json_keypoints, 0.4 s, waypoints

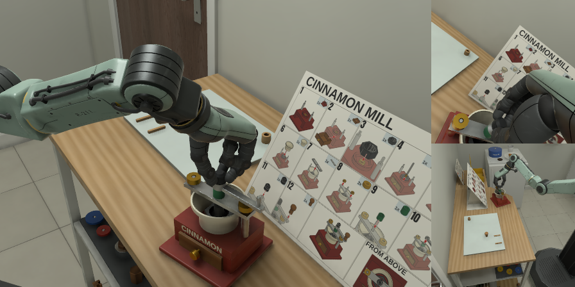R 479 -606 178, 2 3 -100, 99 -10 1, 11, tips 19 40 148, 31 70 150, 7 69 149, -13 51 68. Base. Camera 47 -1087 668, 55 63 -55, 75 -66 0
{"arm": {"points": [476.4, -610.2, 297.8, 463.3, -604.6, 177.6, 493.9, -607.7, 178.1], "thumb": [19.3, 39.7, 148.4], "index": [31.0, 69.9, 150.3], "middle": [7.5, 69.1, 149.2], "ring": [-13.3, 51.2, 67.7]}, "base": [0.0, 0.0, 0.000]}

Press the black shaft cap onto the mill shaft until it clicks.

{"arm": {"points": [477.0, -611.0, 290.6, 468.3, -605.1, 170.6, 488.5, -607.2, 170.8], "thumb": [23.2, 63.8, 140.3], "index": [28.0, 54.9, 145.3], "middle": [7.2, 59.2, 145.0], "ring": [-13.3, 51.4, 67.7]}, "base": [0.7, 0.0, 0.000]}
